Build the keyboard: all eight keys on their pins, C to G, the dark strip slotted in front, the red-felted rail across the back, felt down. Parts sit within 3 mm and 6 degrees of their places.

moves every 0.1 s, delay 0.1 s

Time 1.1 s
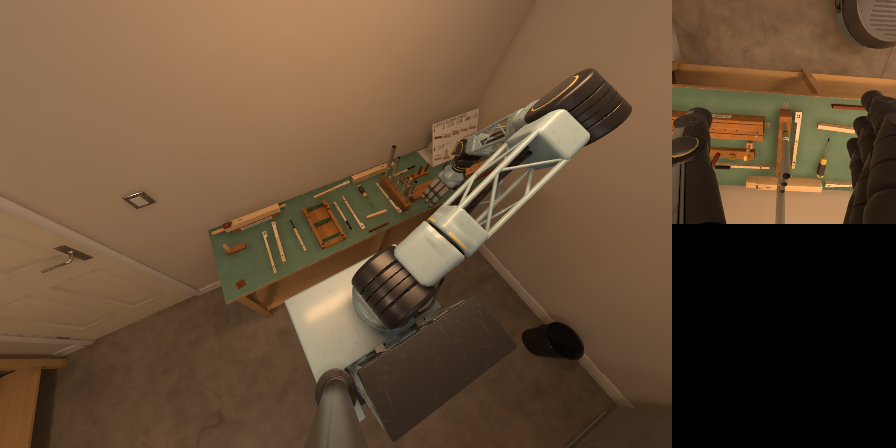C559 R637724429500600500411500454152t500408676i530590678m500590678r470590678e620568355

hold
R500501500t500503500i500497500m500497500r500497500
R500503500t500507500i500493500m500493500r500493500
Rt500510500i500490500m500490500r500490500
Rt500511500i500489500m500489500r500489500
R499500500t500509499i500490499m500490499r500490499
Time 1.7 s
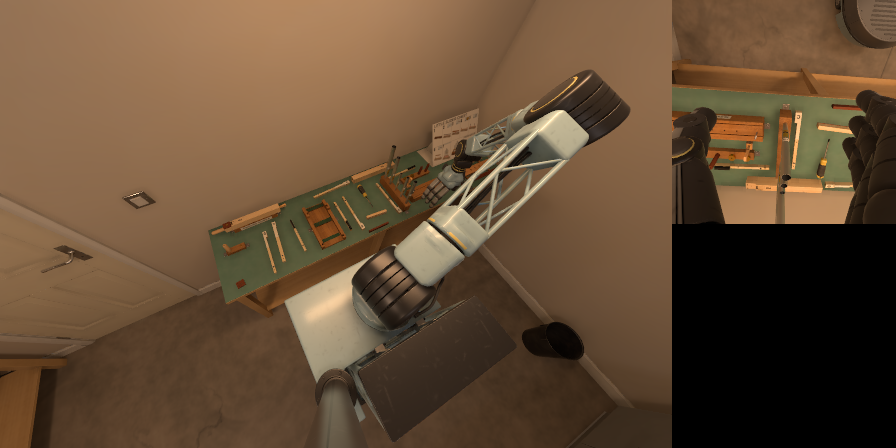C559 R637725429500600500411500454142t500416677i530581679m500581679r470581679e620568355

Rt500508499i500490499m500490499r500490499
R500500500t500506500i500490500m500490500r500490500
Rt500506500i500489500m500489500r500489500
Rt500507500i500488500m500488500r500488500 B500500498
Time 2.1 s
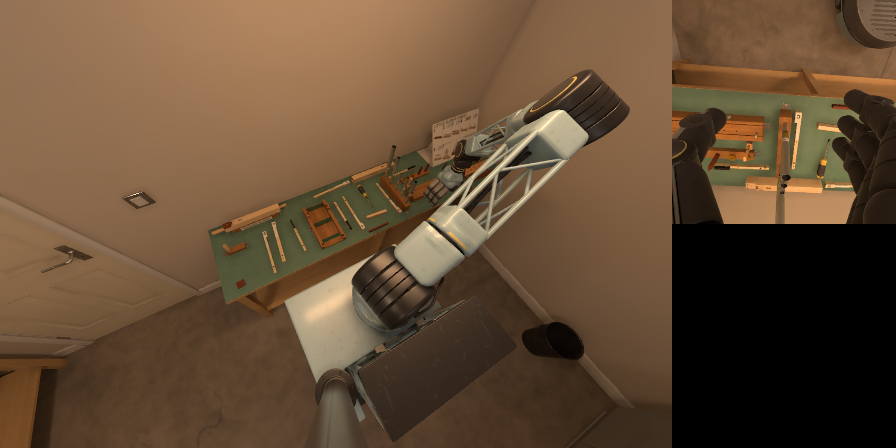C559 R637725429500600500411500454121t500425676i530569678m500569678r470569678e620568356

Rt500508500i500488500m500488500r500488500 B500500492
Rt500509499i500489500m500489500r500489500 B500500482
Rt500509499i500489500m500489500r500489500 B500500471
R501500499t500509500i500488500m500488500r500488500 B500500461
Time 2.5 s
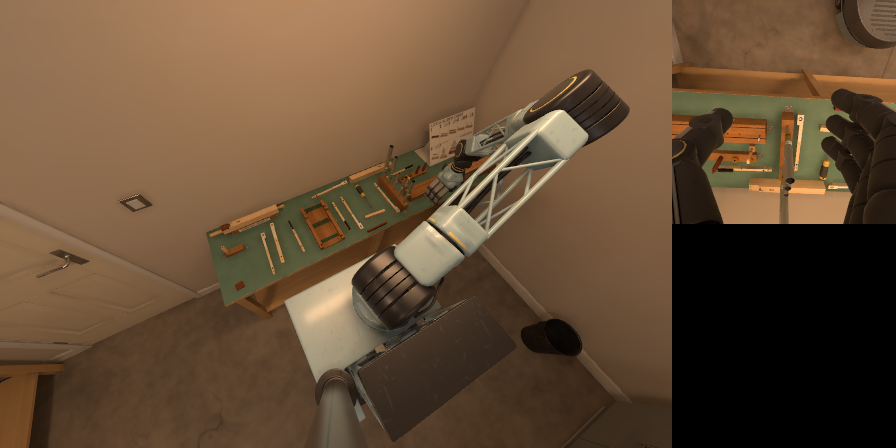C559 R637725429500600500411500454098t500433676i530555678m500555678r470555678e621568355

R501500499t500510500i500488500m500488500r500488500 B500500452
R501500499t500511500i500488500m500488500r500488500 B500500444
R501499499t500511500i500488500m500488500r500488500 B500500437
R501499499t500510500i500488500m500488500r500488500 B500500432
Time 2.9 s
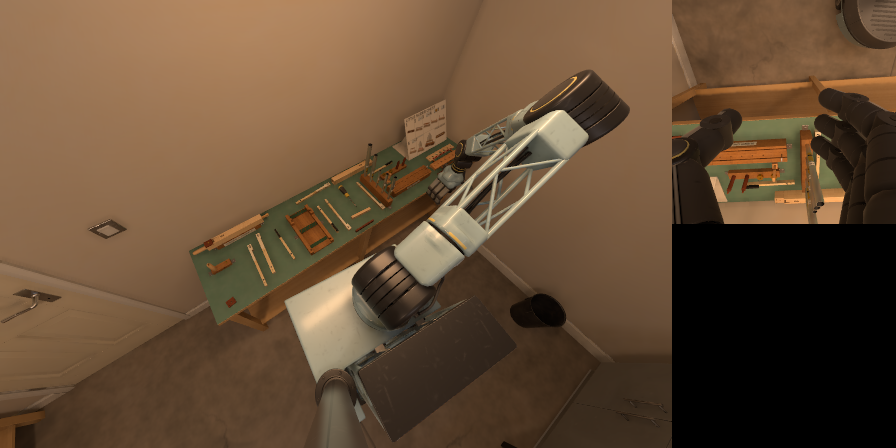C559 R638726429500600499411500454074t500444676i530541678m500541678r470541678e622568353

Rt500510500i500488500m500488500r500488500 B500500428
R500500499t500511500i500488500m500488500r500488500 B500500425
Rt500512500i500495500m500495500r500495500 B500500424
Rt500512500i500495500m500495500r500495500 B500500426
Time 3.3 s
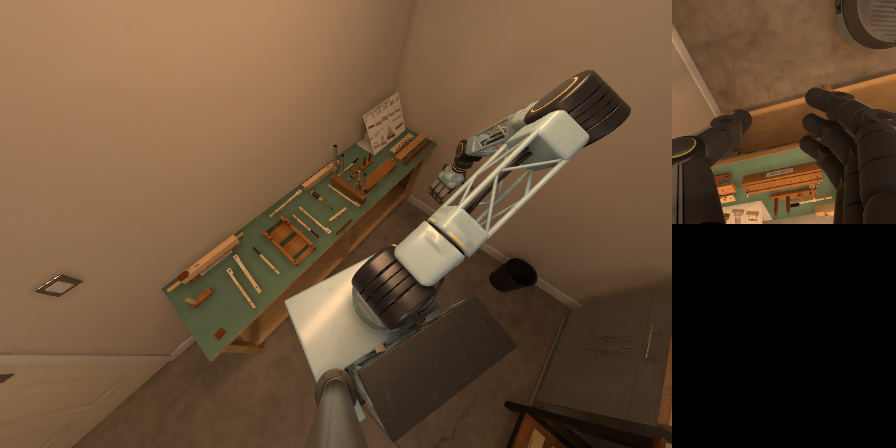C559 R638725429500600500411500454049t500455676i530527678m500527678r470527678e623568353

Rt500512500i500497500m500497500r500497500 B500500429
Rt500512500 B500500432
Rt500502500i500499500m500499500r500499500 B500500437
Rt500508498i500495499m500495499r500495499 B500500444
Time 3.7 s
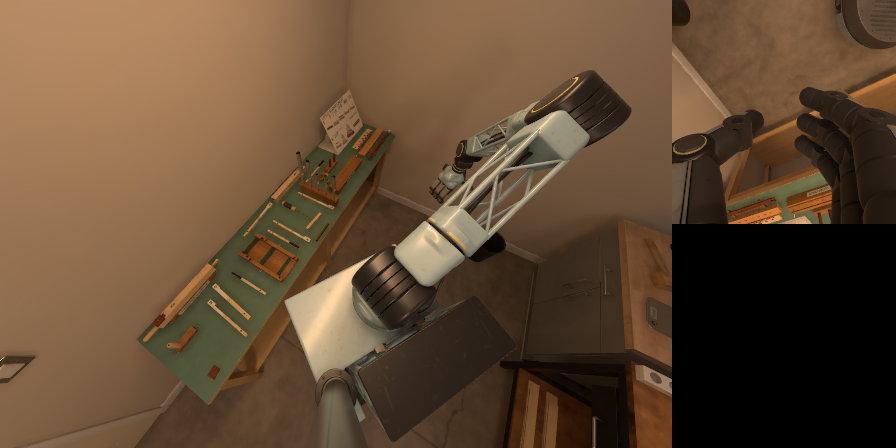C559 R638725429500600500411500454032t500469676i530524678m500524678r470524678e622568353

R499500501t500502500i500499500m500499500r500499500 B500500453
Rt500505500 B500500462
R498500501t500501500 B500500472
Rt500507498i500497499m500497499r500497499 B500500482
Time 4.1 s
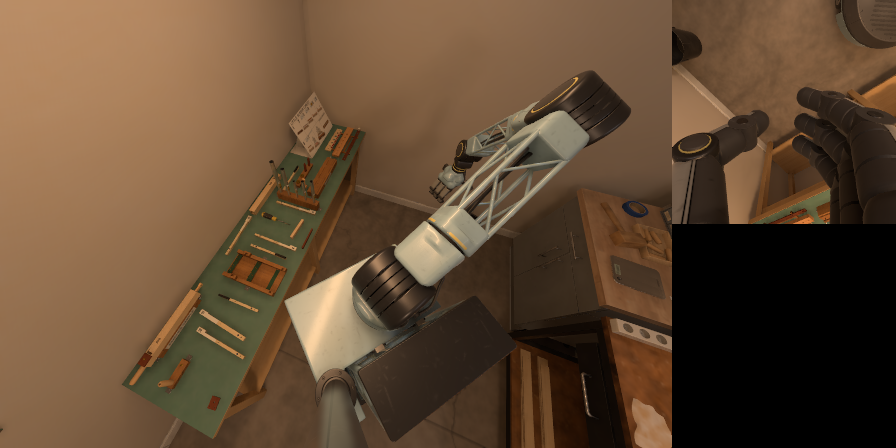C559 R638726429500600500411500454027t500472676i530522678m500522678r470522678e621569355

R498499501t500501500i500501500m500501500r500501500
Rt500502500i500499500m500499500r500499500 B500500498
Rt500500501i500502501m500502501r500502501 B500500499
B500500497
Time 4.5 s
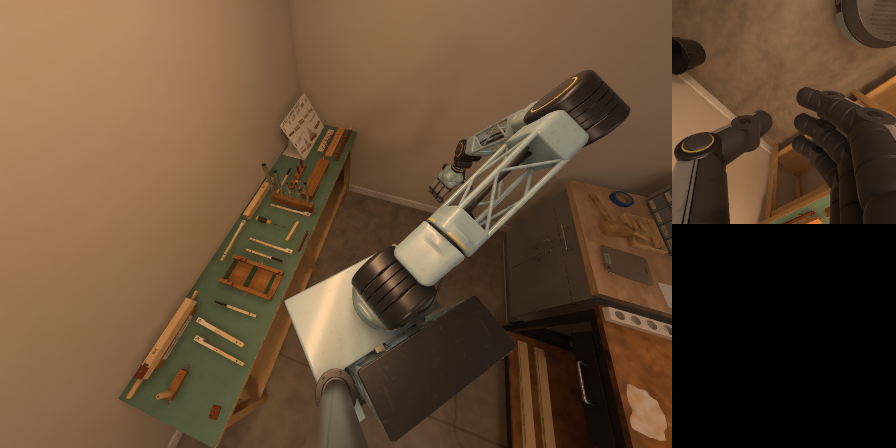C559 R637725429500600500411500454024t500475675i530522678m500522678r470522678e620568356

Ri500501500m500501500r500501500 B500500495
R500500499 B500500493
B500500492
B500500490
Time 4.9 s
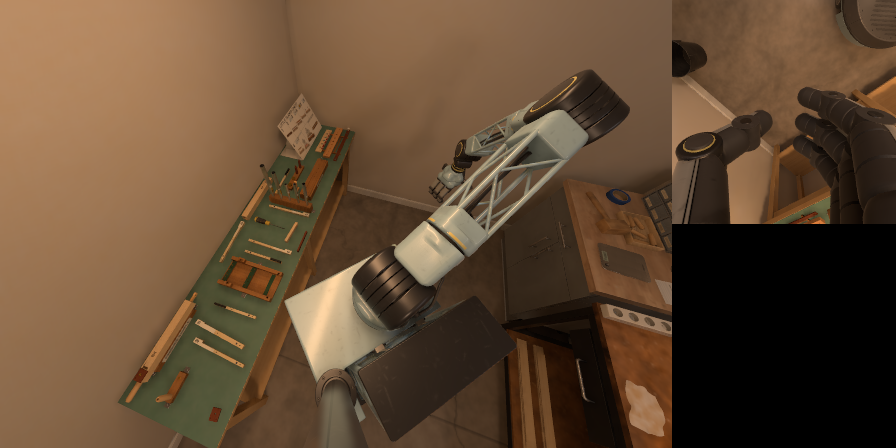C559 R637725429500600500411500454024t500475676i530523678m500523678r470523678e620568355

B500500489
B500500488
B500500487
B500500486
